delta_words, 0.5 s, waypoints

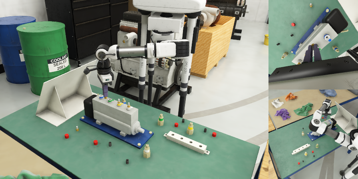R -143 594 1023, 0 100 0, -37 0 93, 7. Base. Camera 809, 1 48 87, 100 -1 0

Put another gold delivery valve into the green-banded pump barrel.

R right 23 down 2 away 16 tipaway 1 close 7
